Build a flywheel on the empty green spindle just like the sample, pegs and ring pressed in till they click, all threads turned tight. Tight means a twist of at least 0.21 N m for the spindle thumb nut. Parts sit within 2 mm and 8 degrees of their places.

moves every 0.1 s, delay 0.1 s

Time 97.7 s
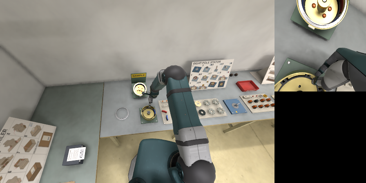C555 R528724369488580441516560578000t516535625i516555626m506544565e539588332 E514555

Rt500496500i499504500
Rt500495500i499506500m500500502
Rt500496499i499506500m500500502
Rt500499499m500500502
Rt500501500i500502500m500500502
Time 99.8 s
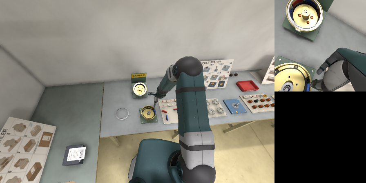C555 R543713365484593466521537591009t515530625i515564625m506544574e550571325 E514555

R549514482526508496500
R546516483525507494500
R534519488517505495500
R520521493509503497500
R509516497504502498500
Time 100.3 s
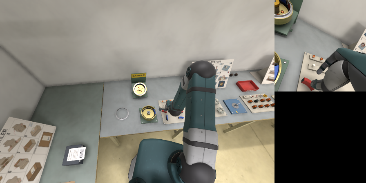C555 R563721359489599505533499594009t515530625i515564625m506544574e564583329 E514555

R504507499502501499500
hold
hold
R500501499
hold
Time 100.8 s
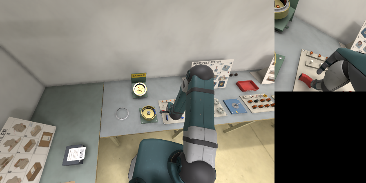C555 R565724358490599508534496594009t515530625i515564625m506544574e565585330 E514555

R499501500
R495505502501501502500
R491511503501502503500
R493514502
R497513501501501501500t500507499i500495500
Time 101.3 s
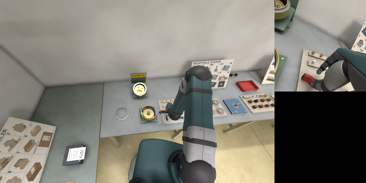C555 R563727359487599509536496593009t515530625i515564625m506544574e564589332 E514555

R499508500
R500503500500500500500t500506500i500495500
R500500500t501504500i501495500
Rt500504500i500495500
R500500500t500503500i501494500
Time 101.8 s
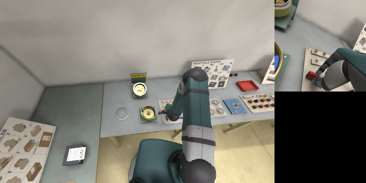C555 R562730359487599510536496593000t515537625i516558626m506544574e564592333 E514555

Rt500503499i500497499
Rt501507497i501493497m500499498
R500500500500501501500t501509497i501493497m500500497
R501500500503507505500t501510497i502491497m500500497
R502500499505514510500m500500497
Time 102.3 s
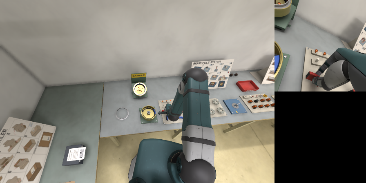C555 R562730359486598510538496593000t515538624i516556626m506544572e564592333 E514555

R502501498507517513500m500500497
R502501497508517513500t501508498i501491497m500500497
R502501497509516513500
R502502497509514511500m500500497
R501501498503505504500
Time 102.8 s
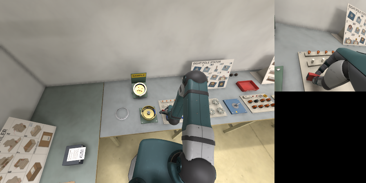C555 R563730359470591530564496577000t515538624i516556626m507544568e566599334 E514555

R500500500497496497500
R499499501496494495500m500500497
hold
hold
R500487501
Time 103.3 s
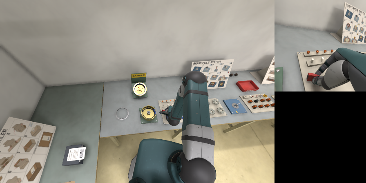C555 R563730359471592528562496579000t515538625i516556626m507544564e566597334 E514555

R497473501500499500500
R487465502500496500500
R475465503500493500500
R463469506499490500500
R454476508499487500500
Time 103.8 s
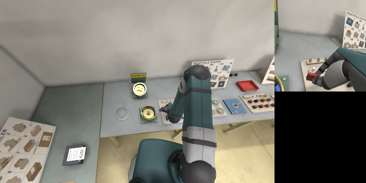C555 R556716360470592526556496583000t515538625i516556626m507544564e558581329 E514555

R449484508499486500500
R449493508499486500500
R458505507499489500500
R470516505500492500500
R484520502
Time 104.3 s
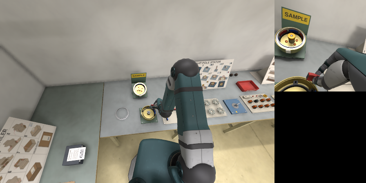C555 R533712363466593517537497593000t515538625i516556626m507544564e543579329 E514555

R495518502
R500511503
R501505504
R501502503
hold
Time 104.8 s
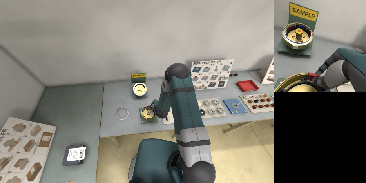C555 R530719365466592516535496594000t515538625i516556626m507544564e542584331 E514555

hold
hold
R500499501499498498500
R500499501499495496500
R500499502499494495500
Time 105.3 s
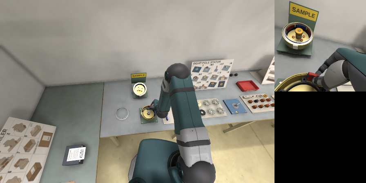C555 R531719365467593515533496594000t515538625i516556626m507544564e542584331 E514555

R500499501499495495500
R500500500499497497500
hold
hold
hold
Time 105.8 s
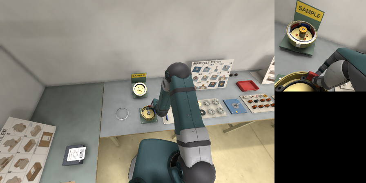C555 R531719365471595512527496596000t516538625i516556626m507544564e541583330 E514555

hold
R499500500501497498500
R499499500501495496500
R499499501501495495500
R500500501501495496500
R500500500
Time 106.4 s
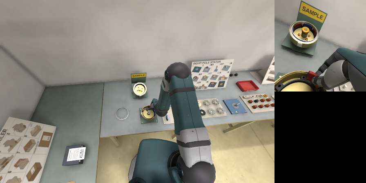C555 R531719365476596511520494598000t516537625i516556626m507544564e541583330 E514555

R500500499
hold
hold
R500500500
hold
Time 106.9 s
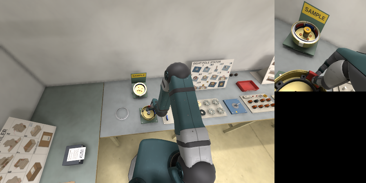C555 R531719365477597511519493598000t517537625i516556626m507544564e541583330 E514555

hold
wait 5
R501500500
R501499499
R501499499
Rt498509497m500501499
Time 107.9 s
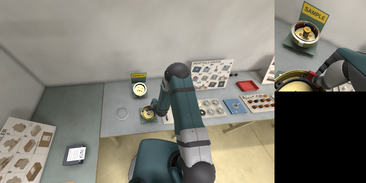C555 R531719365477597511519493598000t517537625i516556626m507544564e541583330 E514555

hold
hold
R501500501
hold
hold
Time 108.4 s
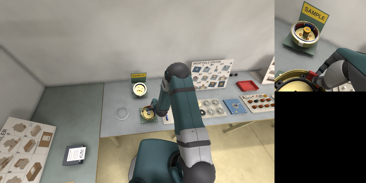C555 R531719365477597511519493598000t516538625i516556626m507545563e541583330 E514555

hold
hold
R500500500503498499500
R499500499505497498500
R499500499504498499500
hold
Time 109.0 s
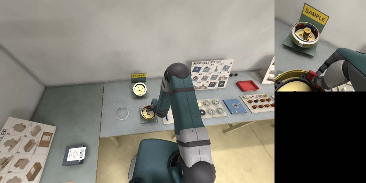C555 R531719365478596515517489598000t516537625i516556626m507545563e541584331 E514555

hold
Rt498507498i501494498
Rt499502499i500498499
Rt500499500i500501500
Rt500497500i500503500
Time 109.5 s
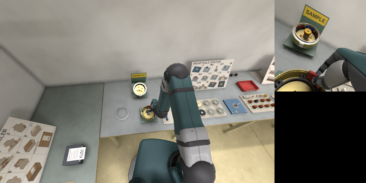C555 R531719365478596516517488598000t516536625i516557626m507545563e541584331 E514555

R500500500t500495500i500505500
Rt499495500i499505500m500498503
Rt499497500i499503500m500499503
Rm500499508
Rm500500505
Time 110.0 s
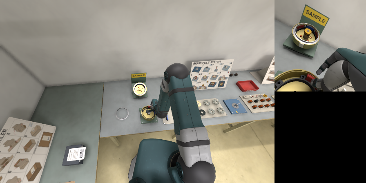C555 R531719365478596516517488598006t516531625i515562626m507544566e541584331 E514555

Ri500499500
Rm500500502
hold
Rt500501500m499500502
Rm499500502
Rm500500502
R501499500t500498500i500503500m500500502
R508490498500500498500m500500502
R517483495500500496500
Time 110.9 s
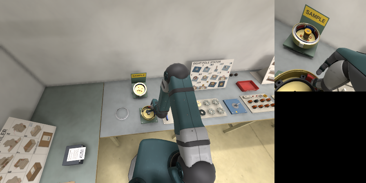C555 R531718365479596516516488598007t516531625i515563626m506543573e542583330 E514555

R531487490499501494500i500501500
R542497486498502492500
R548503486498503491500
R550504486498503490500
R550504487497503490500
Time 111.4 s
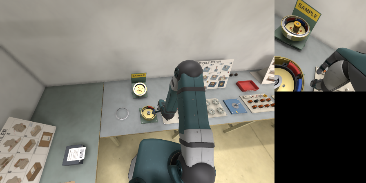C555 R550715359492599514518488598008t516530625i516564626m506543574e555579329 E514555

R551504489497503490500
R551504489496503491500
R551504489496503491500
R551504487496503491500
R550504484495503492500
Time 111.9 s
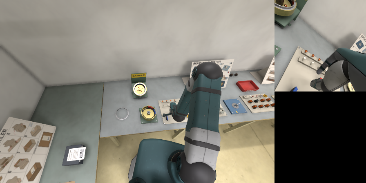C555 R577717353509599508521490597008t516530625i516564626m506543574e573579325 E514555

R549504482495503492500
R546506482495503493500
R534512485496502495500
R520517491498501497500
R509513495
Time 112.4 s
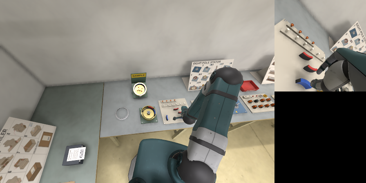C555 R598721345520598499525496597008t516530625i516564626m506543574e587583322 E514555

R504506498
R502501499500500500500
hold
hold
hold
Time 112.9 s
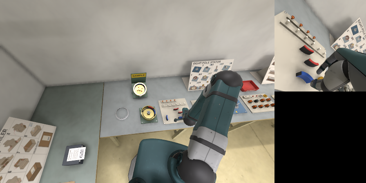C555 R600724344521598499525496597008t516530625i516564626m506543574e588585321 E514555

R496502501499494495500
R492505501499487491500
R491508502499486490500
R492510502499488491500
R495511500499493495500
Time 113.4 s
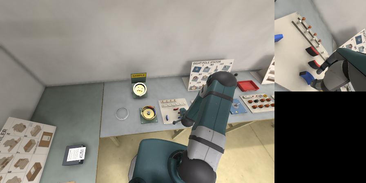C555 R597727345534594502507495600008t516530625i516564626m506543574e586590324 E514555

R498511500500497498500t499506500i500494500
hold
R500502500t500506500i501494500
Rt500506500i501493500
Rt500506500i501494500
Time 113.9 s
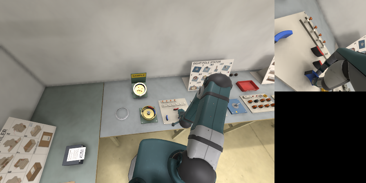C555 R597730345536593503504495600000t515536625i516558626m506543574e586593326 E514555

Rt500502499i500497499
Rt501506497i501494497m500500499
R500501500t501509496i501491496m500500497
hold
R500500500500503503500t501509497m500500497
